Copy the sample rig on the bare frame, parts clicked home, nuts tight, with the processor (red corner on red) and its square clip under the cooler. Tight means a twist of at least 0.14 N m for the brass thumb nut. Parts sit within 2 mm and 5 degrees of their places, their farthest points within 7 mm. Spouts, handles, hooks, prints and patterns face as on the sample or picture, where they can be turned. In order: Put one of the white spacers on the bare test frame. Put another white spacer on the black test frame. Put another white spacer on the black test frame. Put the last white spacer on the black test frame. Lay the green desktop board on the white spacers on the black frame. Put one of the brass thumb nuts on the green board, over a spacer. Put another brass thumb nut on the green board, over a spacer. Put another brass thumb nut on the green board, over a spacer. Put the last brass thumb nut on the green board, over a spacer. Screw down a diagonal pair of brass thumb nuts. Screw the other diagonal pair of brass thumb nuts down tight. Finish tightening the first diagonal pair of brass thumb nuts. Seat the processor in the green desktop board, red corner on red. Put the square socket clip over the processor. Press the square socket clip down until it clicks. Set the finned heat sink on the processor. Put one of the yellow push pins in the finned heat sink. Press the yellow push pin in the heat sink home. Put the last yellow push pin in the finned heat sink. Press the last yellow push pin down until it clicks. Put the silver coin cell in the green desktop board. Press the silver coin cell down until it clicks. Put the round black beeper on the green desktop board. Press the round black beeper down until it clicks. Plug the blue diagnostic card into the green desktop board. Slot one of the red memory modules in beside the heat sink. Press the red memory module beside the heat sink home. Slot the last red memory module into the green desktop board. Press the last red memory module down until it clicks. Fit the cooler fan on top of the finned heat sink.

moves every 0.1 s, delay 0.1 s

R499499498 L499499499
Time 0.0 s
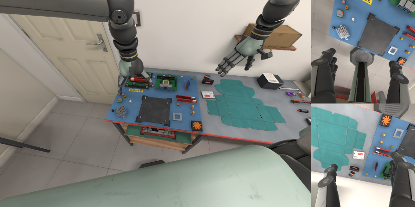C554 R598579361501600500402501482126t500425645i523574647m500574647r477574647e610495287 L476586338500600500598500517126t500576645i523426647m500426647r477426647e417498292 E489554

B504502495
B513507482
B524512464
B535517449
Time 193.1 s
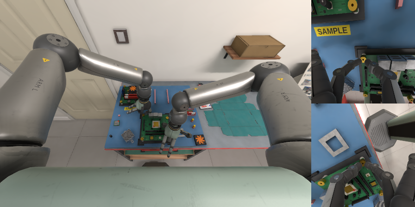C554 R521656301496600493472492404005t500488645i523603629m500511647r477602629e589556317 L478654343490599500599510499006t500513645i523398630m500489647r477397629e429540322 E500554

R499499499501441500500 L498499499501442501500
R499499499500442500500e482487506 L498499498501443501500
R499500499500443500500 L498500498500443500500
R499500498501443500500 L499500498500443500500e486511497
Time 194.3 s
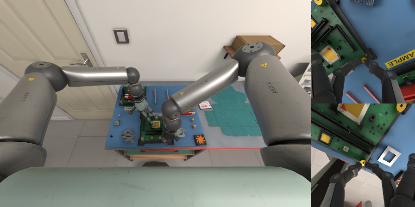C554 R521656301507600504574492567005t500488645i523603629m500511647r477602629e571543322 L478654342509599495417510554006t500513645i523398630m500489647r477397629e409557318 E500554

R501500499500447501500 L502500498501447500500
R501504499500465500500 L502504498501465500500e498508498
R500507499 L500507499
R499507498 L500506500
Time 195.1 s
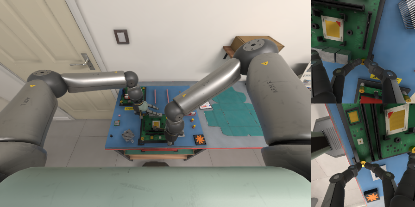C554 R521657302503600508524491597004t500488644i523603629m500510645r477602629e571542323 L478657342510600500400510498004t500511644i523398630m500489647r477397629e407562317 E500554

R499507498498559500500 L501503502500558499500
R500507498499560500500t500499501 L501503501499559499500t500503502e519486509
R500507498499559500500 L502503501499559499500t500503502
R500507498498559501500m500501504 L503503501500559499500
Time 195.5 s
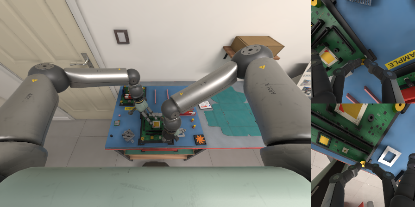C554 R521657302508600504588491547005t500488645i523603629m500510645r477602629e572546323 L478656342507600493432510572004t500511644i523398630m500489647r477397629e412557320 E500554

R500507498499559501500 L503503500500559499500
R500507498499560501500e514514497 L503503499499560500500t500504503
R500507498499559501500m500502504e514514496 L503503499499559500500
R500507498499560501500m500503504e519516495 L503503498499560499500
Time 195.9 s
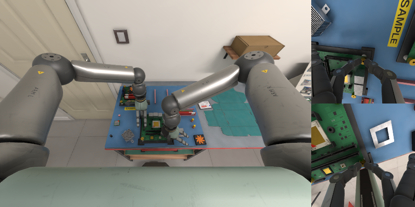C554 R521657302507600497593492465004t500487645i523603629m500509646r477602629e576550322 L477656343499600491510509599004t500511644i523398630m500489647r477397629e420550322 E500554

R500507498499560501500t500501500e519516494 L502503498498560499500
R500507499499560500500t500501500m500504504e520515494 L502503498499559500500t500505502
R500507499499559500500m500505504e519517493 L502504498499559500500
R500507499500559500500m500506504e518516493 L501503497499559500500t500506502
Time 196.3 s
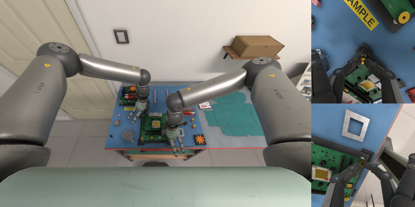C554 R521657301502600492534492406003t500487645i523603629m500508646r477602629e583554319 L478656344492600495582510557004t500511645i523398630m500489647r477397629e427543323 E500554

R500508499500560500500e516515493 L501503497499559500500
R500507499500560500500m500507504e515515492 L501503497499560500500e507492499
R501507499500559500500t500502499e513515493 L500503497499558500500t500506502e497500500
R501507499499559500500m500508503e510514494 L500503498499559500500t500506502e493499500
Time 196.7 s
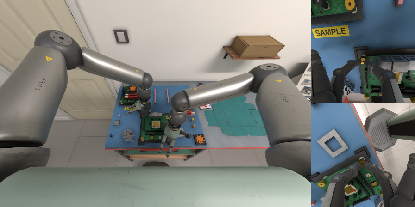C554 R520656301495600494451492413003t500487646i523603629m500508646r477602629e590559317 L479656344490599503596510475005t500511645i523398630m500489647r477397629e432537323 E500554

R501507498499555500500m500509504e506512495 L500502498499555500500t500506502
R500502498500535500500e501503499 L500497498500535500500m500501500
R501498498500513499500m500509504 L500493498500513500500
R500497498 Lt500502501
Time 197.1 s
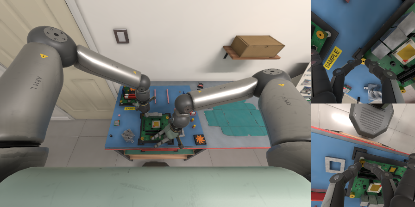C554 R521656301492600499406492467003t500488645i523603629m500509647r477602629e593561315 L479656343494599508556511418007t500514646i523398630m500489647r477397629e430534322 E500554

Rt500499500m500508502 L499496499t500498499
Rm500498498 Lt500496498
Rm500495497 Lm500499500
Rm500494497
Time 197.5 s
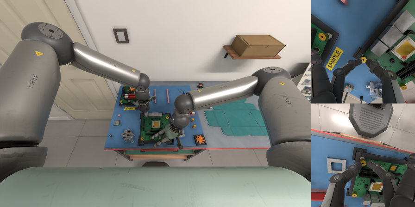C554 R521655301492600499405492469011t500488645i523603629m500517649r477602629e593560315 L479654343494599509554511416007t500515646i523398630m500490647r477397629e430532321 E500554

hold
R499500500500497500500 L500500499500496500500
R499500500500477500500e499496501 L499501499500476500500
R499500500500455500500 L499501499500455500500
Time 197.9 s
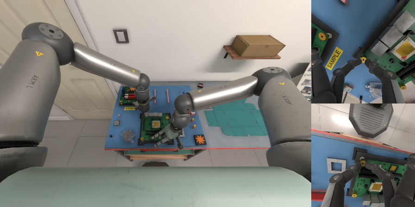C554 R521655301492600499406492468006t500487645i523603629m500511647r477602629e593560315 L479654343494599508555510417006t500513645i523398630m500489647r477397629e430533322 E500554

R499500500500444500500e492489505 L499501500500444500500
R499501499501442501500 L499501500500443500500
R499500500501441501500 L498500500501442501500
R499499499500443500500 L498499499501443501500
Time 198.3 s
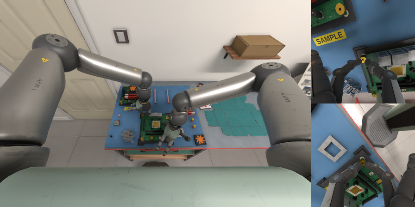C554 R521656301495600494453492412006t500487645i523603629m500511647r477602629e590556316 L479655343490600501597510478006t500513645i523398630m500489647r477397629e428540322 E500554

R499499499501442500500e483487507 L498499499501442501500
R499500499501441500500 L498500499500441500500
R499500499501443500500 L498500498500443500500
R499499498500444500500 L498499498500443501500e491506498
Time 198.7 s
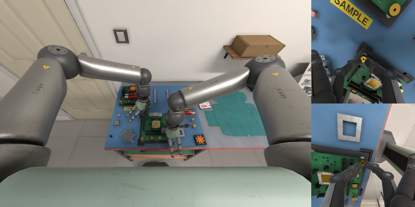C554 R520656301501600493537493407006t500487645i523603629m500511647r477602629e583551319 L478654342492599493580510560006t500513645i523398630m500489647r477397629e424547322 E500554

R499499498500442500500 L499499498501442501500
R499500498501442500500 L500499498501442501500e486509497
R499500498501441500500 L499500497500442500500
R499499498500443500500e487490502 L500499498500443500500
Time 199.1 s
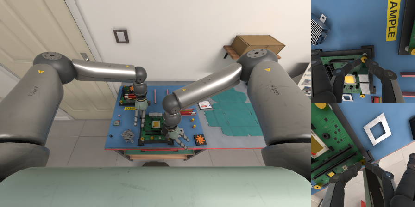C554 R520656301507600496594492467006t500487645i523603629m500511647r477602629e575548321 L478654342499599490507510599006t500513645i523398630m500489647r477397629e418551321 E500554

R500500498500442501500 L500500497500442500500
R501500499501442501500e493489501 L500500498501442501500e485505495
R501499498501442500500 L501499498501442501500e488500495
R501499498500442500500 L502499498500442501500
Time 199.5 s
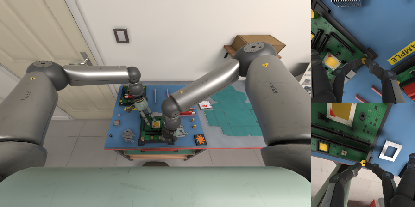C554 R520656301507600503587493550006t500487645i523603629m500511647r477602629e571543322 L478654341507599493430510570006t500513645i523398630m500489647r477397629e411555318 E500554

R501500498500442500500 L502500497500442500500
R501501499500447501500 L501500498501447500500
R501503499500466501500 L501504499501466500500e497507498
R501506499501488500500 L501507499500488500500
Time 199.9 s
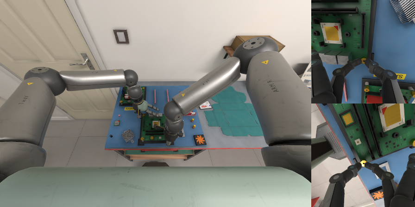C554 R520656300503600507521493598006t500487645i523603629m500511647r477602629e571540322 L478655341510599501401510494006t500513645i523398630m500489647r477397629e406561316 E500554

R500507498 L500505499
R500507498499504500500m500501502 L500504499500504500500
R500507498498524500500t500501500 L500503500500524500500
R500507498498546500500m500501503 L500503500499546500500m500501500
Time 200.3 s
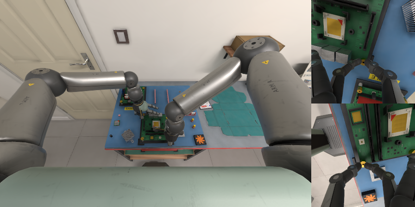C554 R521657301502600508511491599005t500487645i523603629m500510644r477602629e571541322 L478657342510599502402510486006t500512644i523398630m500489647r477397629e406561317 E500554

R500507498499557500500e496514501 L500503501499556499500
R500507498499559500500m500502504e499513501 L501502501499558499500t500501502e515486507
R500507498498558500500e503515500 L501503501500558499500
R500507498498559501500m500502504e507517500 L502503501500559499500
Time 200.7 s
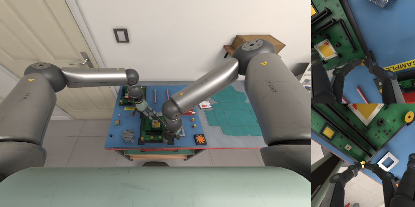C554 R521656302507600505576491565005t500488645i523603629m500510645r477602629e570543323 L478656342508599495418510556005t500512644i523398630m500489647r477397629e410556319 E500554

R500507498499558501500e511517499 L503503500499558500500
R501508498499559501500e514516499 L503503500499559500500
R501508497499560501500m500502504 L503503499499560499500
R500507497499560501500m500503504 L503503498499560499500e520492505
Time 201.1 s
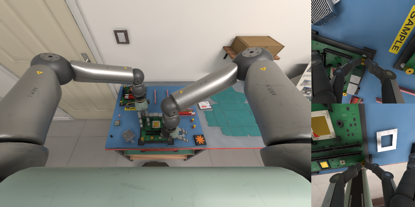C554 R521657302508600499599492485004t500488645i523603629m500510646r477602629e574548322 L477657343501600491488509599005t500512645i523398630m500489647r477397629e419550322 E500554

R499507497499559501500 L503503498499559500500t500502501
R499508497499559501500m500505504 L503504498499559500500
R499508498499558501500 L502503497499558500500
R499508498499559501500m500506504 L502503497499559500500
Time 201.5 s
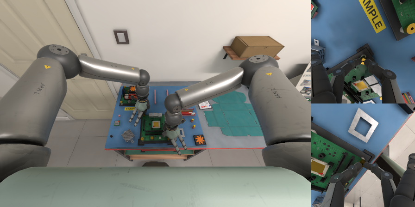C554 R521657301504600493552492415003t500488645i523603629m500508646r477602629e581553320 L478657344493600493568510573005t500511645i523398630m500489647r477397629e426545323 E500554

R499507498499560501500m500507504e517514493 L502503497499560500500m500501499e518483500
R499507498500558500500 L501503497498558500500e510491500
R499507499500559500500m500508504 L500503497498558500500m500502499
R499507499499560500500m500509505 L500503496499559499500t500503501e497496499
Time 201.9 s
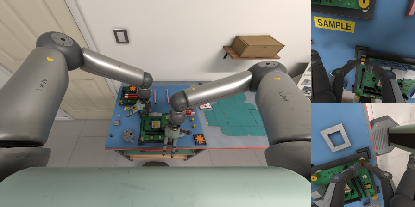C554 R520657301497600493471492405002t500488645i523603629m500508646r477602629e588556318 L478657344489599501599511496006t500511645i523398630m500488646r477397629e432538323 E500554

R499507499499559500500 L500503496499559499500m500502500e491503499
R499506499500555500500m500510505 L500502497499555500500m500503500e491501499
R499502499500535500500m500511505 L499498498500535500500
R500498499500514500500 L499494498500513500500
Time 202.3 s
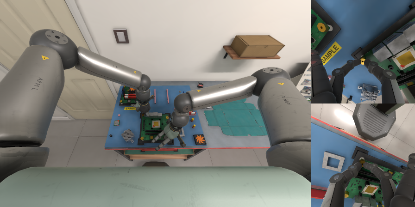C554 R520656301492600498409492459002t500488645i523603629m500507646r477602629e593560315 L479656343493599508563510423006t500512645i523398630m500488646r477397629e430536323 E500554

R500498499m500512504 L499494498
R499499499500501499500m500505501 Lt500500499m500501500
R499499498m500496497 Lt500499499m500499500
Rm500493496 L500499499
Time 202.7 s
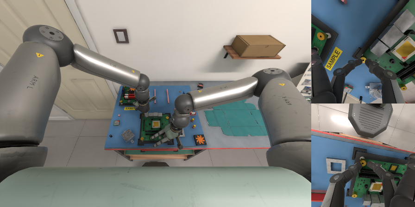C554 R520656301492600499405492470012t500488645i523603629m500518650r477602629e593560314 L479654342494599508554510416006t500514646i523398630m500491646r477397629e429534322 E500554

Lt500499500
hold
R500500499500496500500 L500500499500497500500
R500499499500476500500m500499500 L499500500500477500500
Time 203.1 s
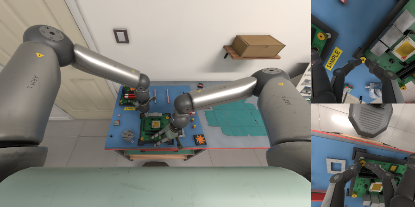C554 R521656301492600499405492470006t500488645i523603629m500511647r477602629e593560315 L479654342494599508554510416005t500513645i523398630m500490646r477397629e429534322 E500554

R500499500500455500500 L499499501500455500500
R499500500501444500500e494492504 L499499501500444500500
R499500500501442501500 L498500501500442501500
R499499499500442500500 L498500500501442501500
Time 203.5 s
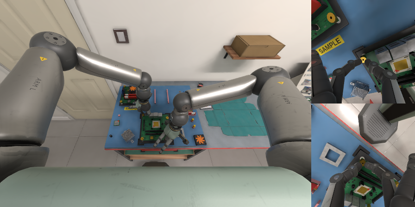C554 R521656301494600495435492424005t500488645i523603629m500511647r477602629e591559316 L479654343491600504590510457005t500512645i523398630m500490647r477397629e428539322 E500554

R499500499500443500500e484490507 L499500499501442501500
R499500499501443500500 L498499499501443500500
R499499499501443500500 L498500498500444500500
R499499499501441500500 L498500498500442500500e490509499
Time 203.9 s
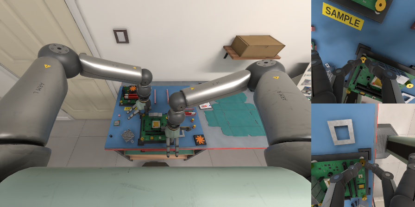C554 R521656301500600492515492401005t500488645i523603629m500511647r477602629e585555318 L478654343491599496591510540005t500512645i523398630m500490647r477397629e426546323 E500554

R499500499500443500500 L499500498500443501500e493504499
R499500498500443500500e482489506 L499499499501443501500
R499500498500443501500 L499499498501442500500
R499499498501443501500 L499499497500443500500e483511496
